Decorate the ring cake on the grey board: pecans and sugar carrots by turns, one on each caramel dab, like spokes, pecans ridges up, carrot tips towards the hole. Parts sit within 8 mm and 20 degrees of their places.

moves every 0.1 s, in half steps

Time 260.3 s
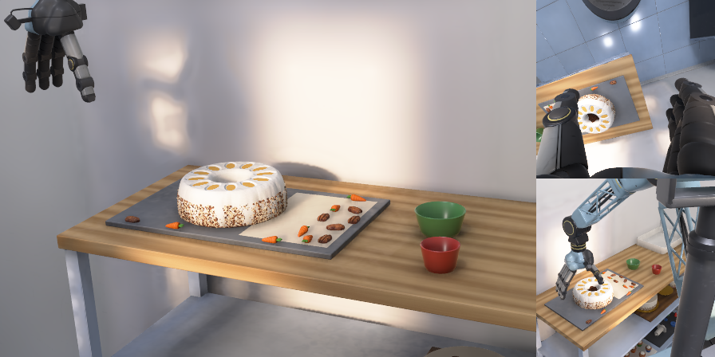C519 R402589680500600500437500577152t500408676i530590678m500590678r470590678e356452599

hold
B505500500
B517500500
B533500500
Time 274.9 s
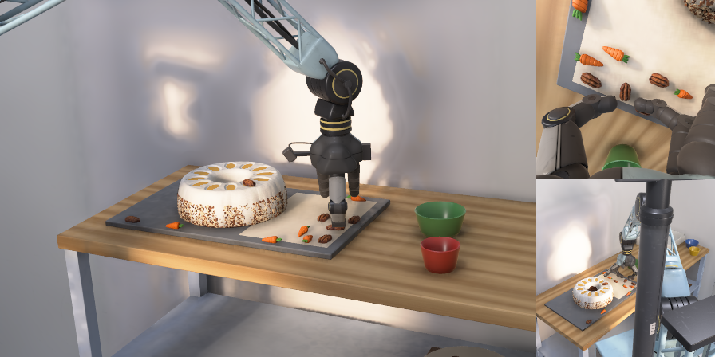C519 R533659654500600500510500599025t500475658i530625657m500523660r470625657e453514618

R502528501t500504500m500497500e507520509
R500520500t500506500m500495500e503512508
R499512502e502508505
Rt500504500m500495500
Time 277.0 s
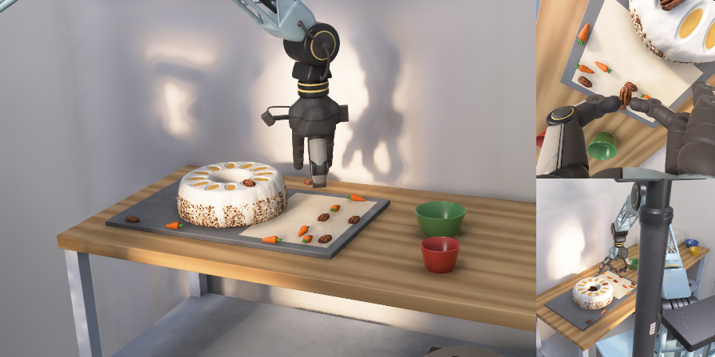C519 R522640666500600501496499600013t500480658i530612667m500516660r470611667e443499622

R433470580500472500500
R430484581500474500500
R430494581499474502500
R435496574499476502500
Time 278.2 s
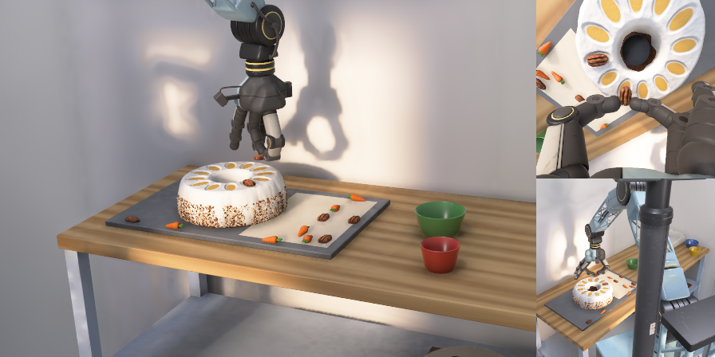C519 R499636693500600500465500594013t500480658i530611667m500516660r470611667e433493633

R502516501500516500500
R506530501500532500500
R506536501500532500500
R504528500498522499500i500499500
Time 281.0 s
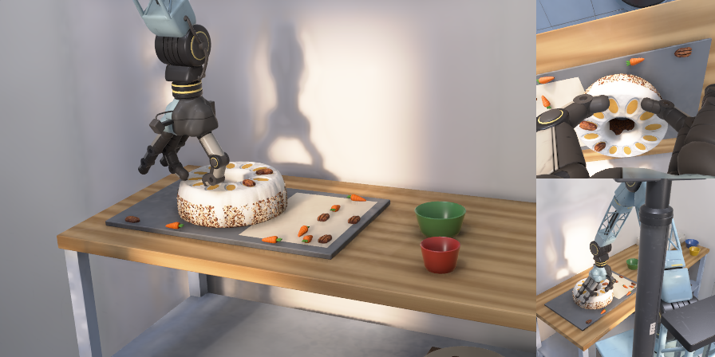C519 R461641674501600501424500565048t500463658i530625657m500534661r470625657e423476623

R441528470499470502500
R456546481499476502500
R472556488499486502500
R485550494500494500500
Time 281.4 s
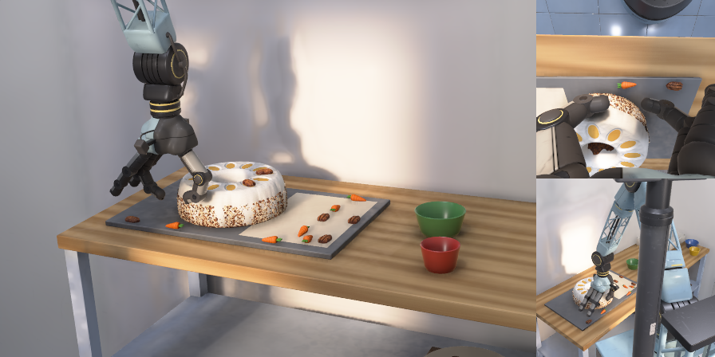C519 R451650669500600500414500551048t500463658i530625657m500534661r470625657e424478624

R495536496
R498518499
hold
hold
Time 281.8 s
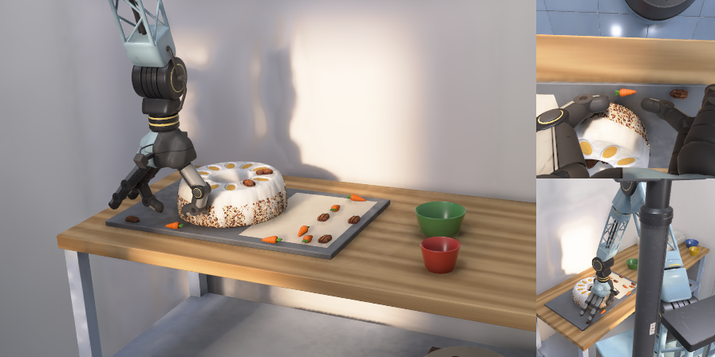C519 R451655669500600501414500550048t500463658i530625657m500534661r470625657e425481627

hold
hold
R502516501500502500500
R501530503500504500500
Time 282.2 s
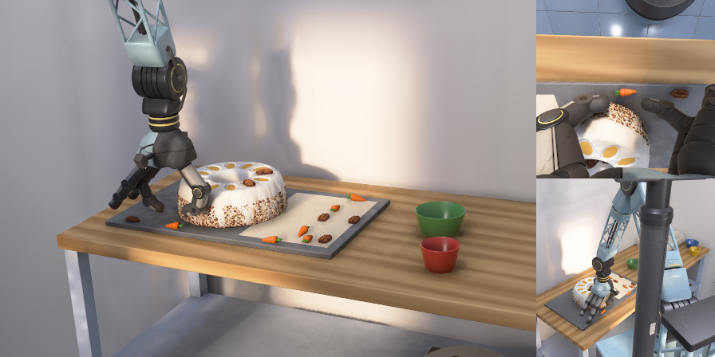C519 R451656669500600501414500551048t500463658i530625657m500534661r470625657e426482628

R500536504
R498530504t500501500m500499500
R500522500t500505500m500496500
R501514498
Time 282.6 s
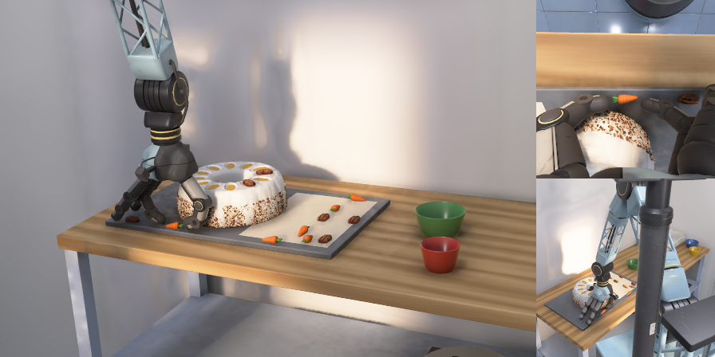C519 R451662670500600500414500552046t500464658i530625657m500533661r470625657e428486632

R500508500m500495500
Rt500504500m500495500
Rt500506500m500495500
Rm500495500
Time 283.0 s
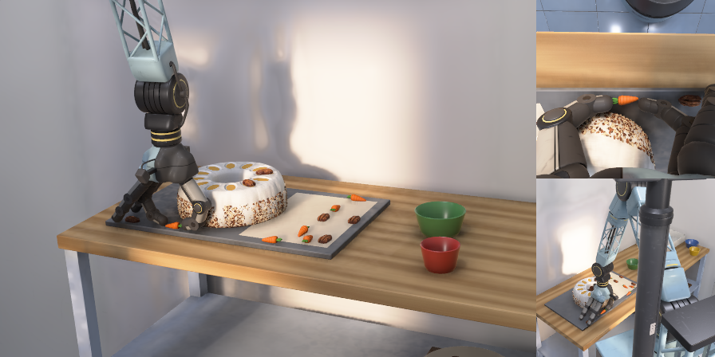C519 R451663670500600501415500552038t500468658i530625657m500529660r470625657e428487632

Rm500495500
Rt500503500m500495500
Rt500503500m500495500
Rm500496500
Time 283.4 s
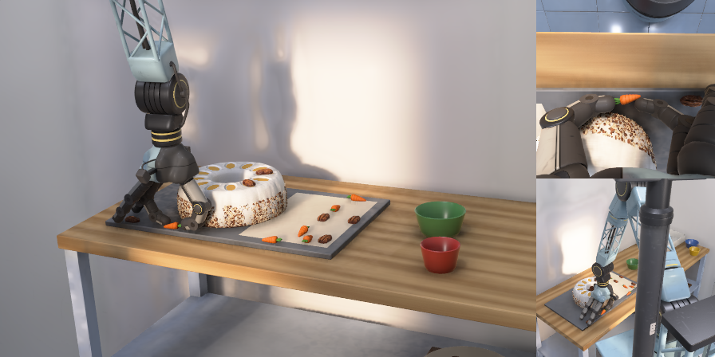C519 R451663670501600500415500552029t500471658i530625657m500524660r470625657e428487632

R497502501499500502500t500503500m500496500
R497498501t500504500m500496500
R497488501t500504500m500496500
R498462499t500504500m500496500e480472485
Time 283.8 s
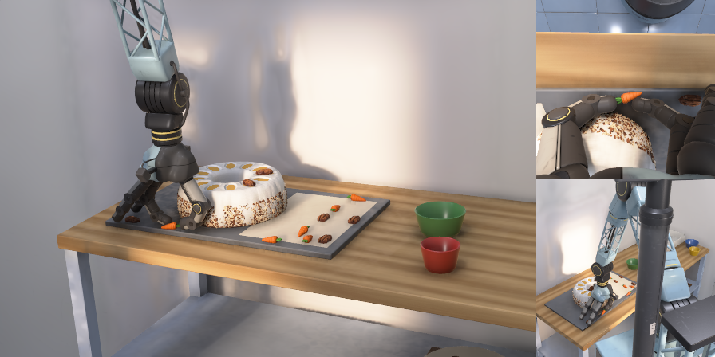C519 R451662670500600500415500552022t500475658i530625657m500519660r470625657e428486632

R501436498t500504500m500496501e472454470
R510416502t500504500m500496501e472446455
R525410507t500504500m500495500e477452447
R550422515500502500500t500504500m500495500
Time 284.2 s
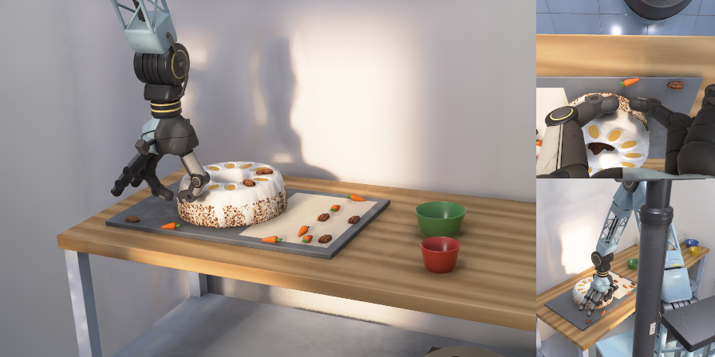C519 R453646670500600500415500552013t500479658i530625657m500515660r470625657e422476624

R571440522500504500500t500505500m500495500
R593462527500506500500t500505500m500495500
R605478530499506502500t500505500m500495500
R608490532t500505499
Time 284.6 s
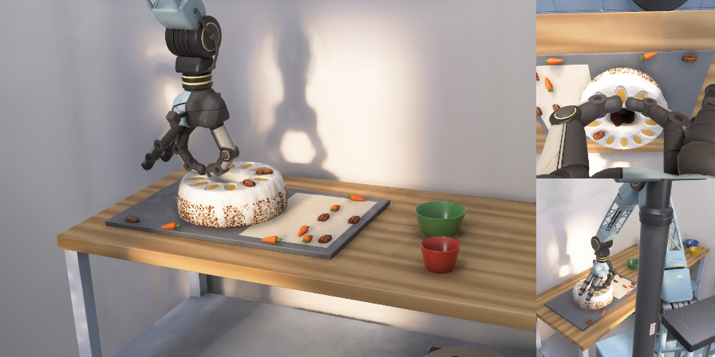C519 R471637675500600500416500555002t500484659i530625657m500509660r470625657e426478619

R608494532500504500500t500505499
R601498529501506498500t500505499
R591500526t500505500
R566500518501504498500t500501499i500499501m500497499r500499501
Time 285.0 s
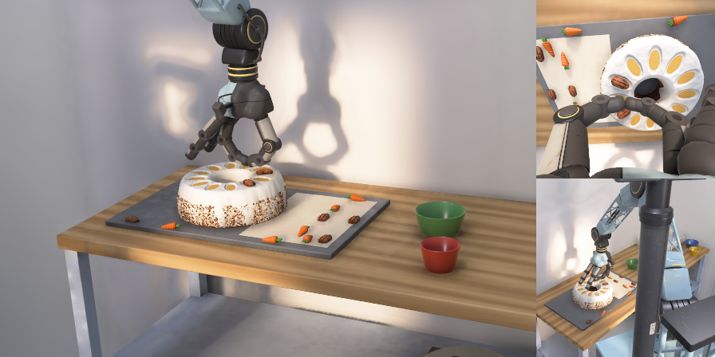C519 R492636682499600500418499557000t500488659i530625657m500508661r470625657e436488620

R541500511t500501498i500495505m500496497r500496503
R517500505t500501498i500493506r500495505
R506500502i500493506m500496498r500494505
Ri500495504r500493506
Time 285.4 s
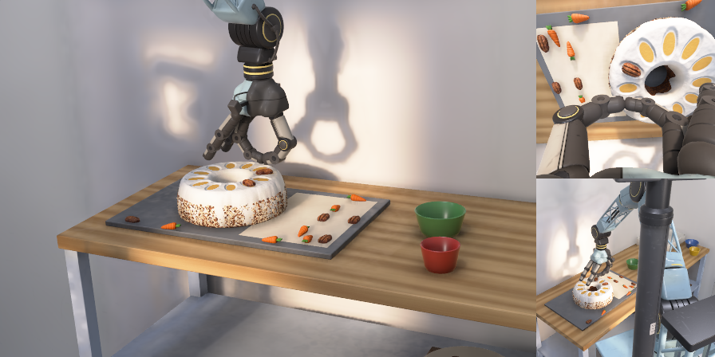C519 R498636683499600500419500558000t500487658i530619662m500507660r470620661e438491621

Ri500496503
R498498499i500497502r500496503
R488500497500502500500t500497499i500501499m500503499r500501499
R474500491500506500500t500488502i500506495m500513500r500506495
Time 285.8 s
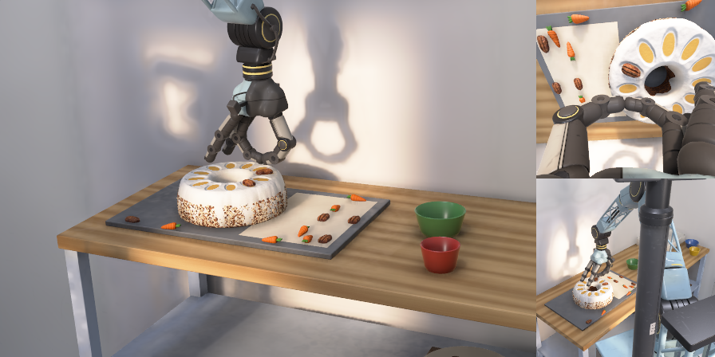C519 R497636683500600500419500559000t500487658i530615665m500507660r470615665e437490621

R448502484500514500500t500484501i500509492m500519500r500510492
R425502476500520500500t500486502i500508493m500517501r500508493
R407504473500522500500t500492500i500505496m500510500
R398504469500524500500
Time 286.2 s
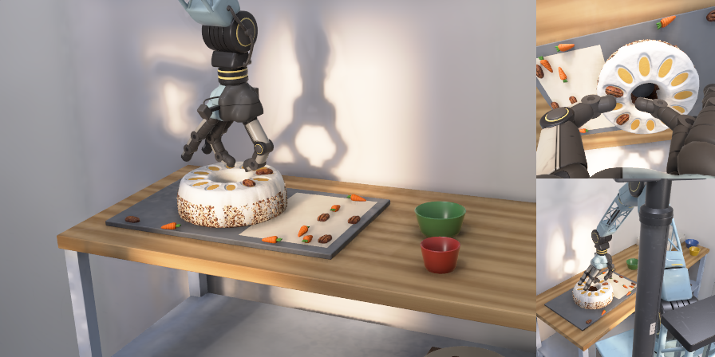C519 R483637679500600500427500569030t500472659i530624657m500526660r470624658e430482621

R396508468500526500500m500501500
R398512469499526502500t500499499
R406528470499524502500
R418546473499522502500
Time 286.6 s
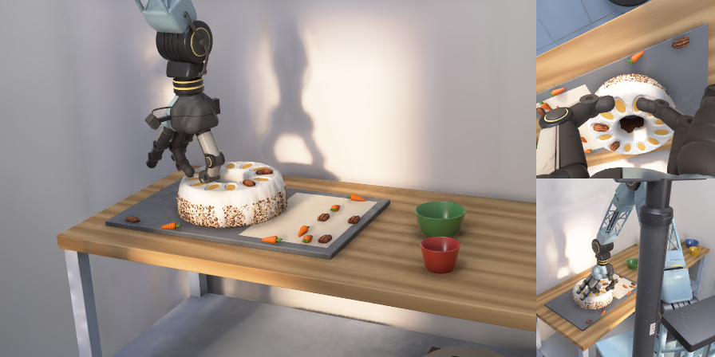C519 R462640672501600501441500581032t500471658i530625657m500527660r470625657e420474623

R434562480499516502500
R452568486499512502500
R472556490
R485536494500504500500
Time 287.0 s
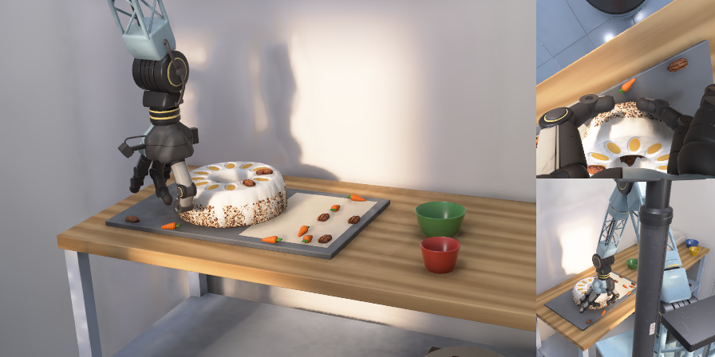C519 R451653669500600500449500586032t500471658i530625657m500527660r470625657e421479631

R494514498
R496504498
hold
R500500500
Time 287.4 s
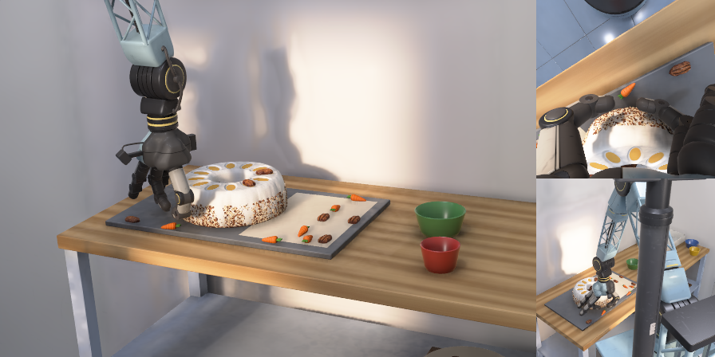C519 R450655668500600501450500587033t500471658i530625657m500527660r470625657e421480632

R500502500
R500516500
R500528500
R499534502
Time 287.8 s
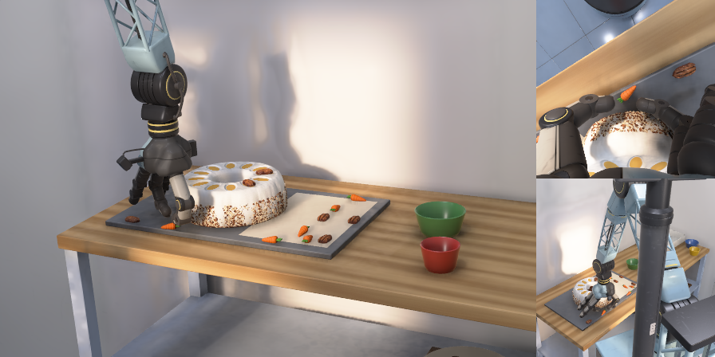C519 R450659668500600500450500587033t500471658i530625657m500527660r470625657e423482634

R501528503t500502500m500498500
R499518502t500505500m500495500
R499508502m500495500
R499502502t500504500m500495500
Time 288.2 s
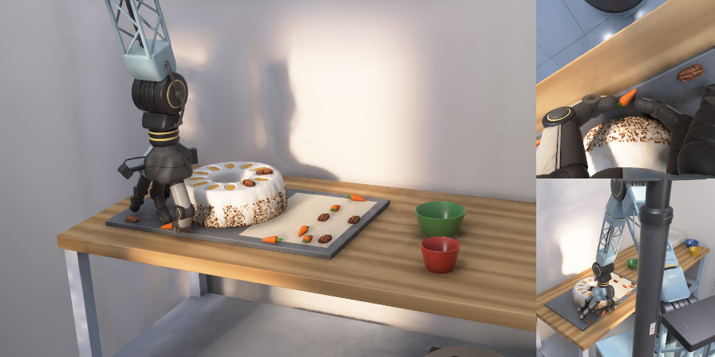C519 R450662669500600500450500587024t500475658i530625657m500522660r470625657e424485636

R498502504t500503500m500495500
R498502506m500495500
R495504507t500503500m500495500
R495502507t500504500m500495500
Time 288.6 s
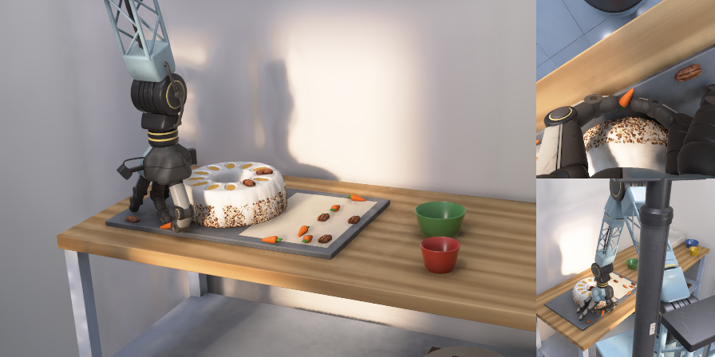C519 R449663670500600500450500587016t500477658i530625657m500517660r470625657e424486637

R496502505t500504500m500495500
R498504504t500504500m500495500
Rt500499500m500498500
Rt500501499i500498501m500498498r500498502
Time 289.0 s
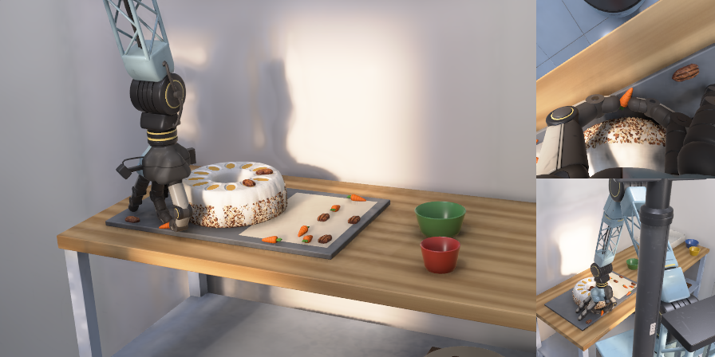C519 R449663671500600500450500587011t500479658i530625657m500514660r470625657e424486638

Ri500496504m500498498r500493506
Ri500493506m500497499
R500502500t500502500i500492506r500493506
Rr500494505
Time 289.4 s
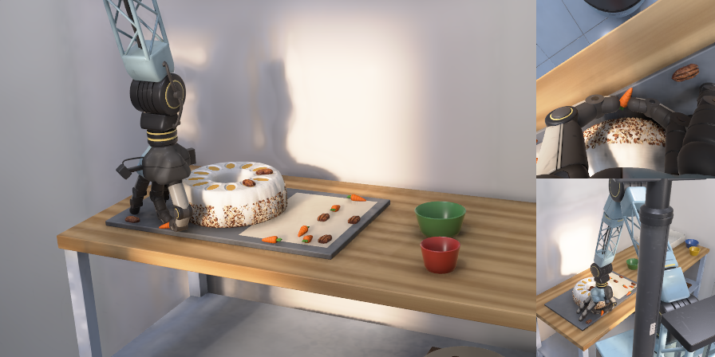C519 R449663671500600501450499587010t500479657i530619662m500513660r470619662e424486638

R497500501500498500500i500494504
R494498504498496499500i500493505m500498499r500497502
R488498512498492499500i500495504r500499501
R480500520498488499500r500499501
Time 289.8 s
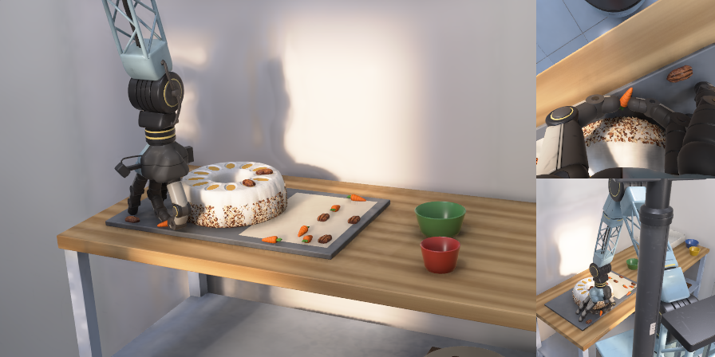C519 R447662673500600501447499585010t500480658i530614665m500513660r470617664e423485638

R476502525498484499500r500498501
R475502526498484499500r500501499
R480502522498488499500
R485502513498492499500m500498499r500499500
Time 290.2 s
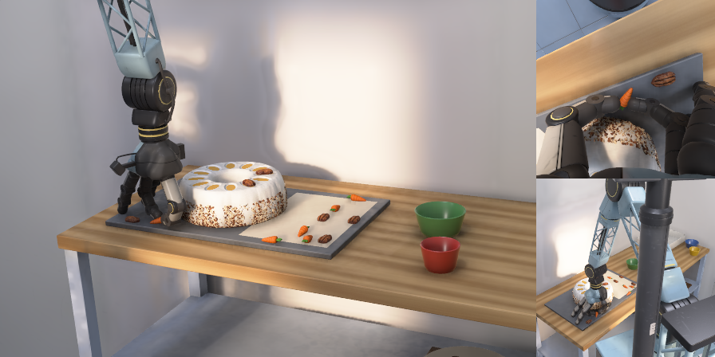C519 R443662677499600501440499580010t500480658i530612667m500513660r470617664e422486640

R492502508t500501500m500499500r500498501
Rt500499500m500501500
hold
Rt500498500i500501499m500501500
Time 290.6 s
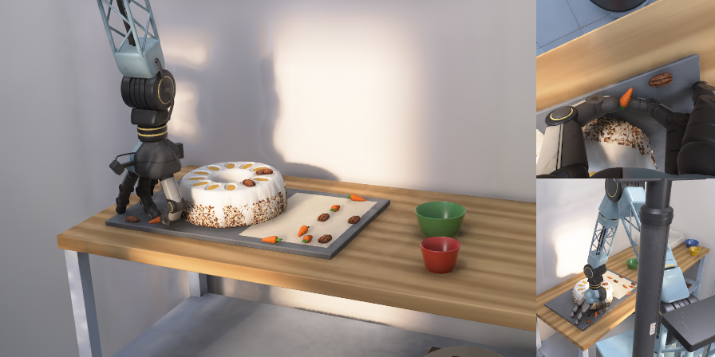C519 R443662678499600501439498579012t500479658i530612667m500514660r470614665e422486640

Rm500501500
Rt500496500m500503500
Rt500495500i500504497m500508500r500503498
Rt500497500i500507495r500507495
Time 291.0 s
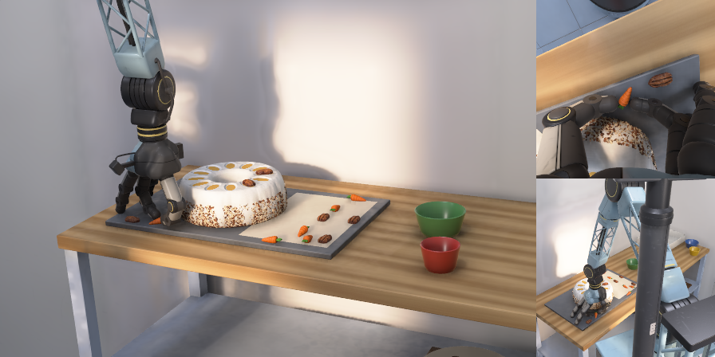C519 R443662678499600501439499579021t500475658i530614665m500519660r470616664e422486641

Rt500499500i500508494r500508494
Rt500501500i500512490r500506495
Ri500507494r500504497
Ri500504497
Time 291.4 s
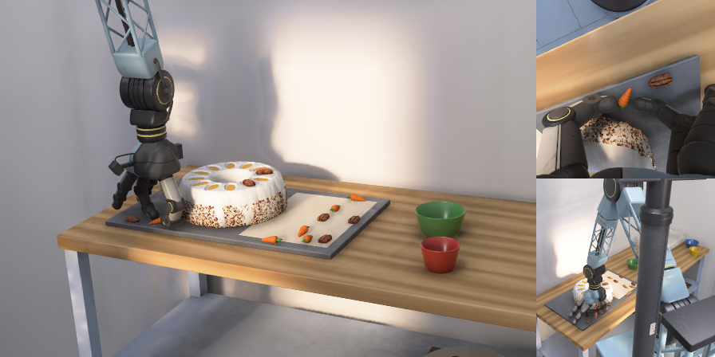C519 R443662678500600500439499579024t500475658i530625657m500522661r470624658e421486642

hold
Rr500501499
hold
hold
R503498499500512500500
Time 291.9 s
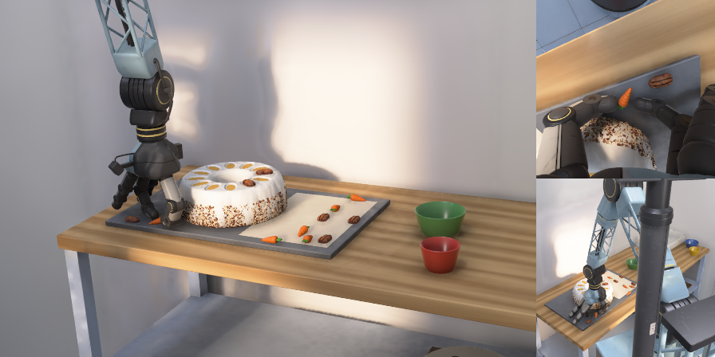C519 R443662678500600500439500579024t500475658i530625657m500522661r470623659e421486642

R506496501500528500500
R506496501500536500500
R506498501500538500500
R504500500498536499500
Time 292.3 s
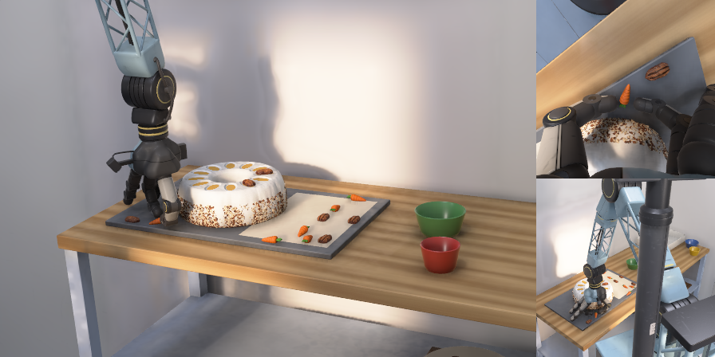C519 R444662678500600500459500591024t500475658i530625657m500522661r470623659e419485643

R503500499500530500500t500502500m500498500
R500506500500518500500t500505500m500494500
R503510499
Rt500504500m500494500
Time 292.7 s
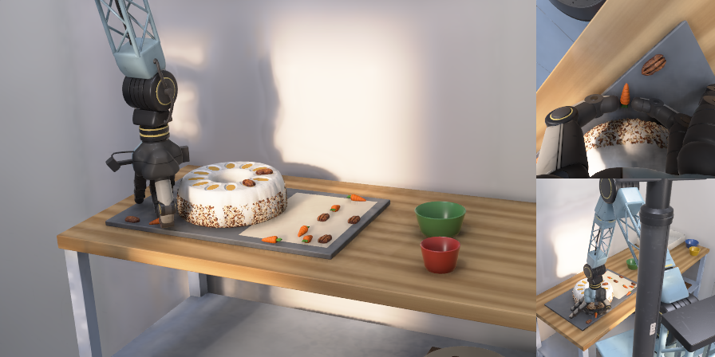C519 R444663678500600500473500596016t500479658i530625657m500518660r470623658e418486645

R500504500t500503500m500495500
Rt500503500m500495500
Rt500503500m500495500
Rt500499500m500499500
Rt500500499i500498502m500497498r500499500
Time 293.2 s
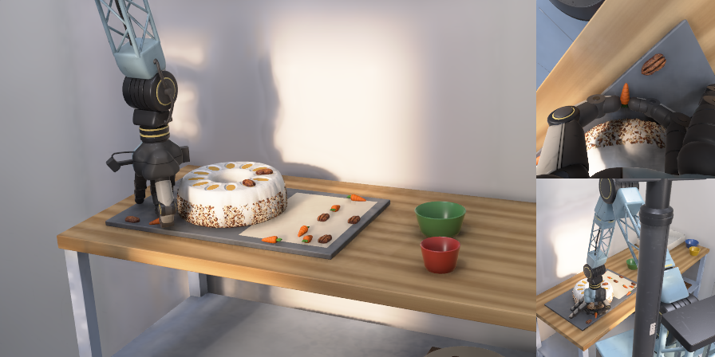C519 R444663678500600500473500596010t500481658i530625657m500514660r470623658e418486645

Ri500495504r500497502
Rt500502500i500494505m500497499r500496503
Rt500502500i500495504r500498502
R499496497i500494505
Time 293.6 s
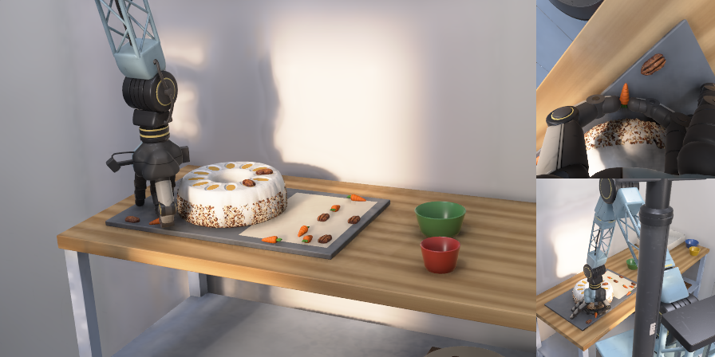C519 R444663678500600501472499596010t500481658i530620661m500513660r470619662e418486645

R501486498
R501462498t500502499i500495504m500497499r500498501
R502436501i500499501
R508412501500504500500e459442463
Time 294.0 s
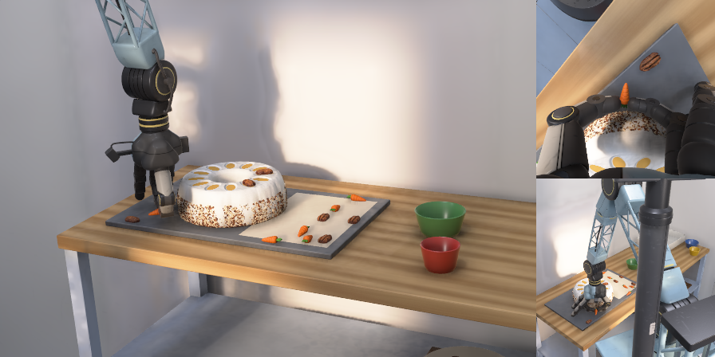C519 R445655678500600500472500596009t500481658i530615665m500513660r470616664e415481641

R519404502500508500500r500496503
R542414503500516500500i500501499r500494504
R566436505499524502500
R586466507499534502500
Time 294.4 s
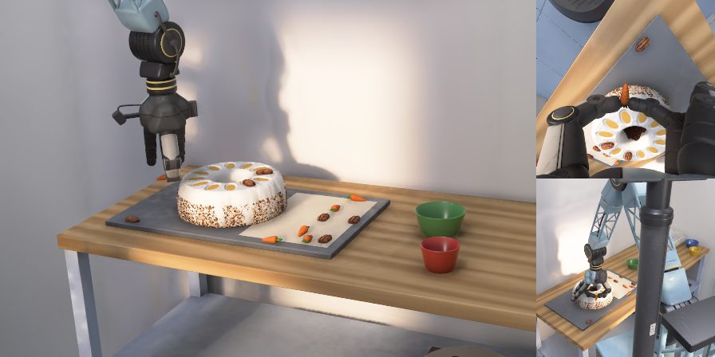C519 R453638678500600501483499599009t500481658i530614666m500513660r470611667e410471633

R597486507499538502500
R601496509500540500500
R603498508500540500500
R602502507498540499500
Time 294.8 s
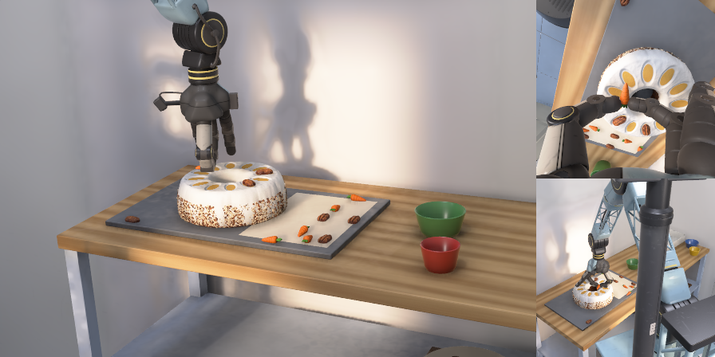C519 R471636680500600500508500600009t500481658i530613667m500513660r470610668e417477635

R599502508498538499500
R593500508501536498500
R585500506501534498500
R562500503501524498500
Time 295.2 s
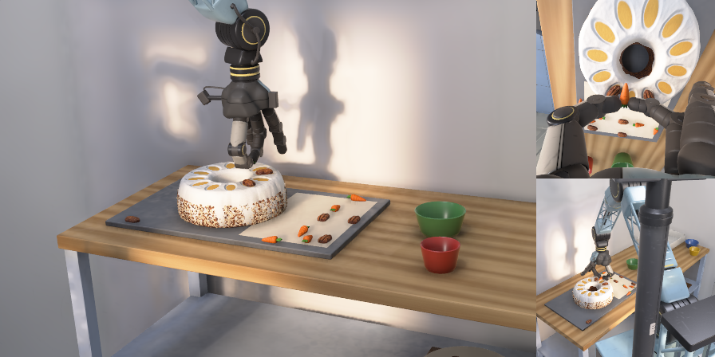C519 R493636682499600500538501592009t500481658i530613667m500513660r470610668e424486638

R538500503501514498500
R517498501501506498500
hold
hold
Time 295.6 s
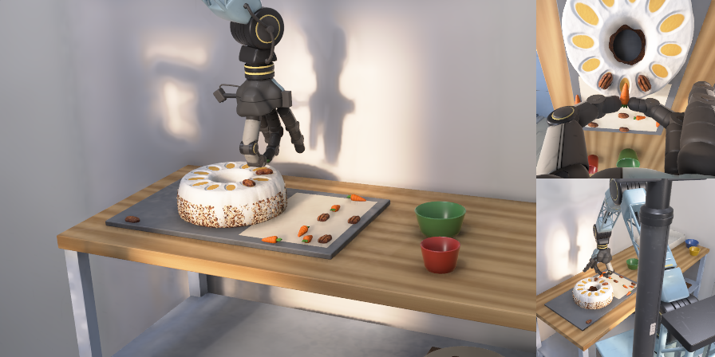C519 R498636682500600500544500590009t500481658i530613667m500513660r470610668e426489638

hold
R498510499
R498522499
R500528500
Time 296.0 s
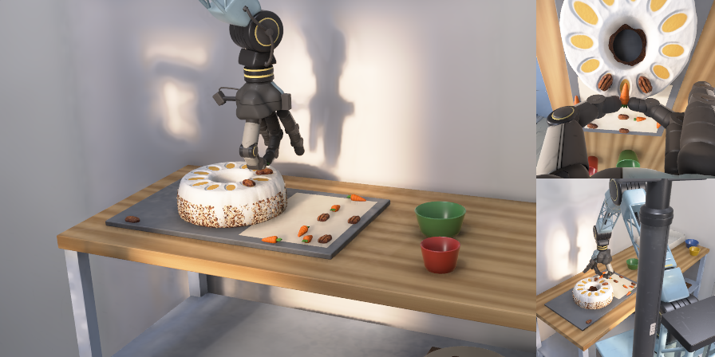C519 R498638682500600500544500590009t500481658i530613667m500513660r470610668e426489639

R500526500i500503498
R498520499t500501500i500501499m500499500
R500512500t500499500i500499500m500501500
R500504500i500499501
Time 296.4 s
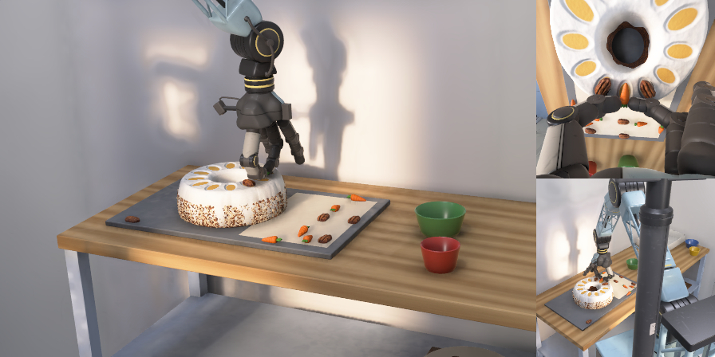C519 R498642682500600500544500590010t500481658i530613667m500514661r470610668e428492640

Rt500498500m500501500
Rm500501500
Rt500497500i500501500m500503500r500501499
Rt500499500i500506496m500504500r500507495
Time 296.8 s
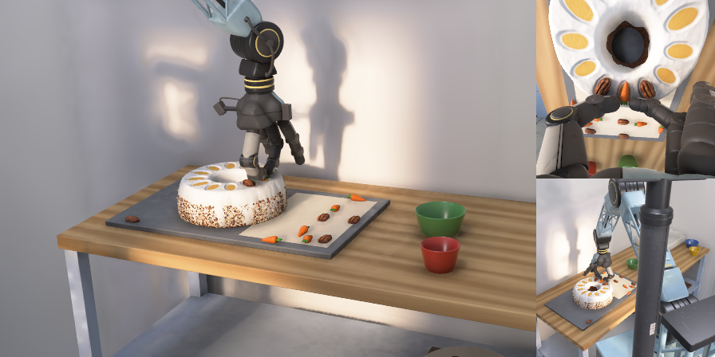C519 R498642682500600500544500590013t500479658i530614666m500515661r470610668e428492640

R500500500i500508493r500511492
Rt500501500i500507494r500510492
R500494500i500507494r500508494
R500488500t500499500m500501500r500505496
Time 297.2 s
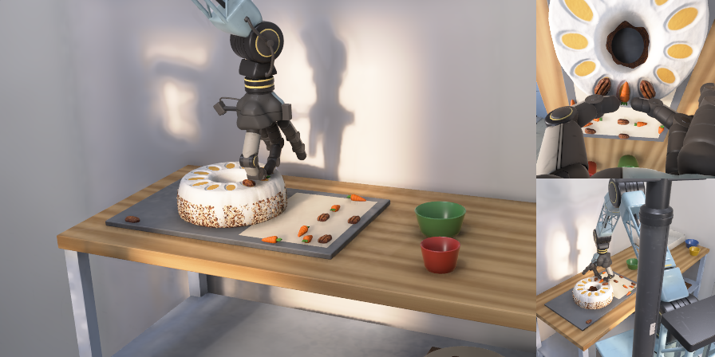C519 R498642682500600500544500590017t500479658i530621660m500518661r470621659e428492640

R506480496500494500500t500496500i500503497m500505499
R514478493500488500500
R524482489500478500500m500504500r500503498
R531490485500470500500t500498500
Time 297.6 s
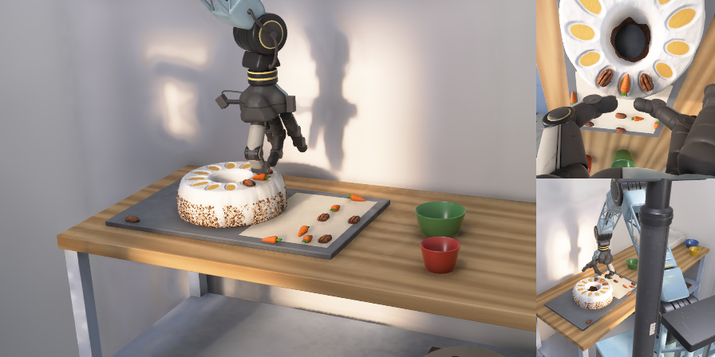C519 R501638681500600500536500593024t500475658i530624657m500523660r470622659e429490637

R533498484500466500500r500502498
R538502482500464500500r500501499
R538504482500462500500
R539506480500462500500
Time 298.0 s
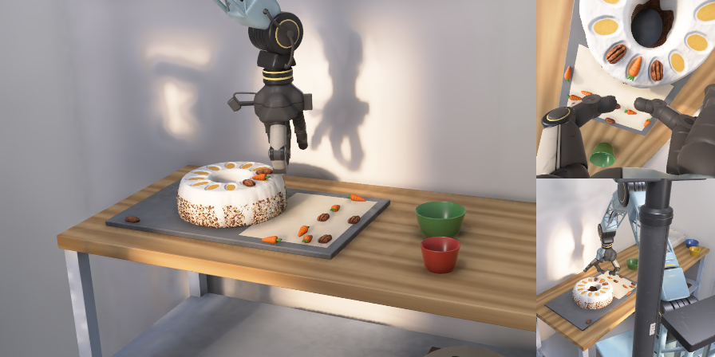C519 R509638677500600500510500599026t500475658i530624657m500523660r470625657e434493632

R537506481500462500500
R538504482501462498500
R538504482501462498500
R539504480500462500500
